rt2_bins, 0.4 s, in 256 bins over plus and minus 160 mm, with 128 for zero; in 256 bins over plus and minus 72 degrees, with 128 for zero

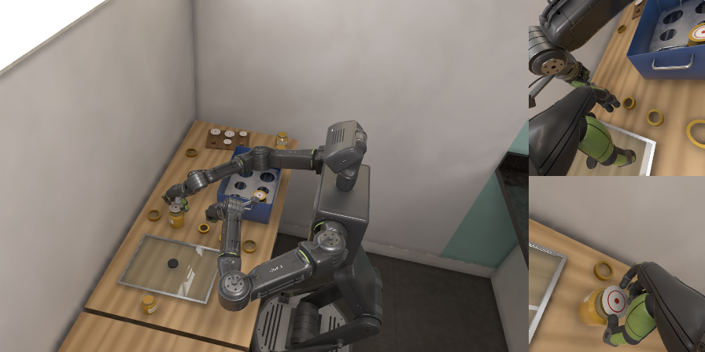R 648 -31 98, -1 -1 -100, 96 -27 -1, 29, tips 15 17 107, 16 78 108, 6 44 65, -10 42 57, -22 41 52. L 431 58 168, -1 0 -100, -70 71 1, 74, tips 15 -2 124, 24 -91 125, 6 -92 125, -10 -41 65, -22 -39 59. Base. Camera 166 1019 1348, 9 -73 -68, -97 -21 9

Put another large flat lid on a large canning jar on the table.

0 128 128 121 128 128 128 219 128 128 128 128 128 128 128 128 128 128 128 128 128 128 128 128 128 128 128 128 128 58 128 128 128 128 128 128 128 128 128 128 128 128 128 128 128 128 128 128
